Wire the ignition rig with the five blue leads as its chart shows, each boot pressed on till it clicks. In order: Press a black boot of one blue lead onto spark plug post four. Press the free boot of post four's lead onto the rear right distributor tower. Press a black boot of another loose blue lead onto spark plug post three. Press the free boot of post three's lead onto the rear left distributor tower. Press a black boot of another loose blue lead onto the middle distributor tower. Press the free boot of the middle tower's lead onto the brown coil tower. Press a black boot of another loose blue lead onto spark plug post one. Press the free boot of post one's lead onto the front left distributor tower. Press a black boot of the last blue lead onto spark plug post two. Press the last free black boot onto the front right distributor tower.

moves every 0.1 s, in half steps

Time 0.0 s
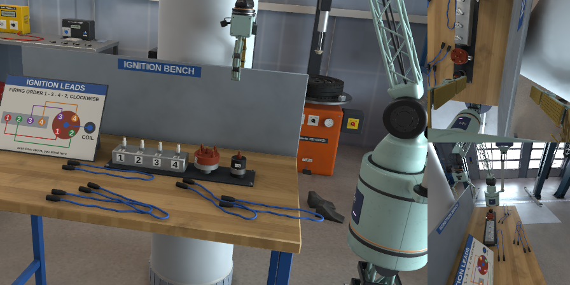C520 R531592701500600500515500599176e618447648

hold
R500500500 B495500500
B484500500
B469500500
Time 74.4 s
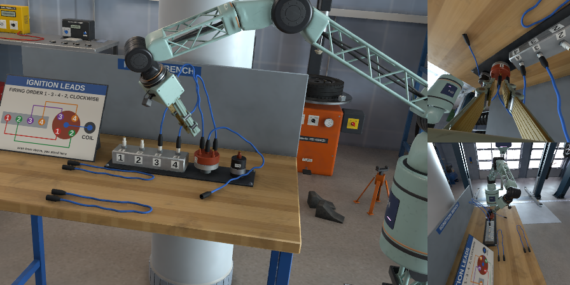C520 R489625626550578538440499580024e559519601

R514468428480492522500
R530494437476492524500
R543512446472492527500
R547522447470492529500
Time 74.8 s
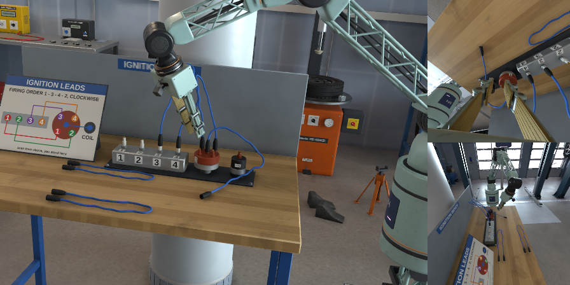C520 R493622611533590528435501576034e573498598

R550524449469494531500
R546528450469494529500
R544536454469492529500
R538546458469492529500
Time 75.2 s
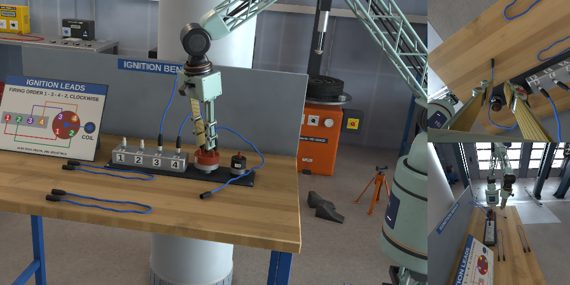C520 R503629600512599511430501571034e590479600

R533554467469492529500
R524560476468492527500
R517566486472494525500
R509570493478496520500
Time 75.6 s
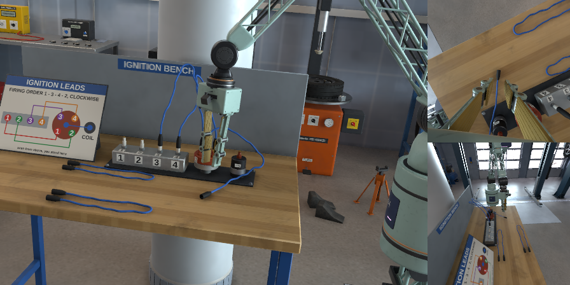C520 R508640595495600494426500567034e596473605

R506564497483496516500
R502554502
R502542502494500503500
R500530500
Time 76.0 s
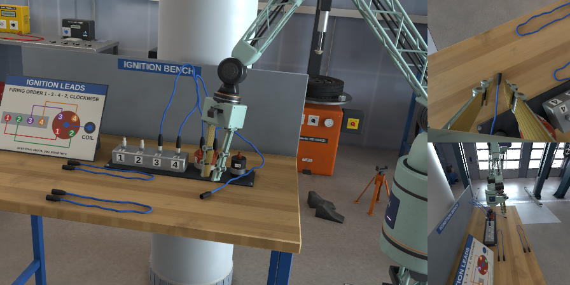C520 R509653594487598485425500566034e592477608

R502518502
hold
hold
R500500500
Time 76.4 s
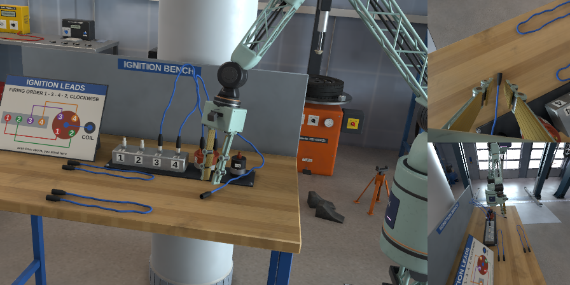C520 R509655594486598484425500566034e591478608

hold
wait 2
R495506494
R489516489
R484532483
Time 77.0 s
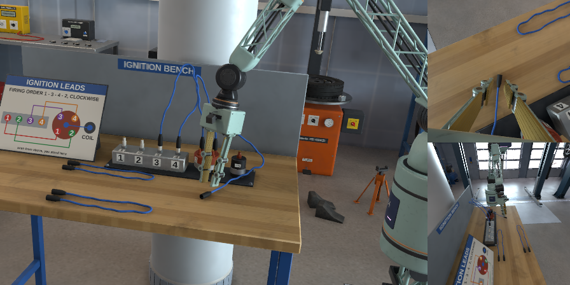C520 R508658592487598484425500566034e589479608

R484540481
R489540487500498502500
R493534495
R498524500
